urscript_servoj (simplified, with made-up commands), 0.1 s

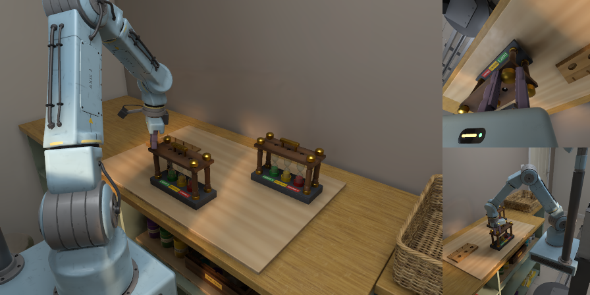R joints -52 29 -25 112 10 56 28, 427 261 167, -11 7 -99, 52 85 0, 25. Torso joints 571. Base. Camera -135 -514 614, 67 59 -45, 65 -76 -1
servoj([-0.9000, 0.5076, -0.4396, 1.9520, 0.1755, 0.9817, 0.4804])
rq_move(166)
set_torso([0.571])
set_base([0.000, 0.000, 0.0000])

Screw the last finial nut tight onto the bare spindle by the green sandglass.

servoj([-0.9754, 0.5179, -0.5625, 1.9796, 0.2980, 0.9427, 0.8522])
rq_move(255)
set_base([0.000, 0.000, 0.0002])
